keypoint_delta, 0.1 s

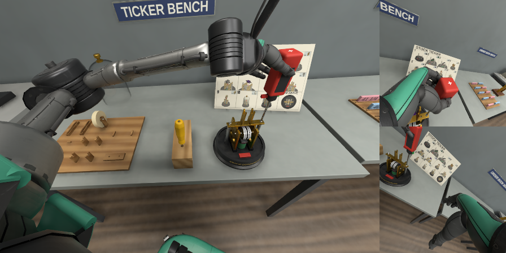R 472 184 98, 1 100 0, 6 0 100, 96, tips 15 -12 123, 21 106 124, 4 106 125, -13 107 122, -28 104 102. L 221 157 344, 87 50 5, 5 1 -100, 36, tips 16 -21 124, 21 -72 125, 4 -72 125, -12 -72 121, -28 -67 109. Base. Head 24 38. Camera 1282, -4 71 70, 100 6 0

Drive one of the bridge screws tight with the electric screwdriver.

R501500501499501500499501500t500500500i500500500m500500500r500500500 L502507502497502513499504483t499462485i500522493m500513496r501506498l500500500 B500500500
